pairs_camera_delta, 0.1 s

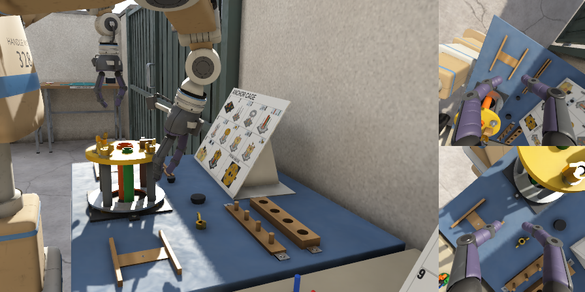R -115 52 738, -36 87 33, 34 -21 92, 36, tips 0 -27 146, 0 26 147. L -345 -140 1121, -3 97 24, 59 -18 79, 32, tips 0 25 146, 0 -24 147. Base. Camera 367, 3 -97 -24

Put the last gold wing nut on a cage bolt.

R: position x=+30 y=+26 z=+7 rotation rx=+1.6 ry=+20.6 rz=+8.3 grip=-1 thumb thumb_x=+0 thumb_y=+0 thumb_z=+0 index index_x=+0 index_y=+0 index_z=+0 | L: position x=+0 y=+0 z=+0 grip=+1 thumb thumb_x=+0 thumb_y=-1 thumb_z=+0 index index_x=+0 index_y=+0 index_z=+0 | base forward=+0 left=+0 turn_left=+0.0
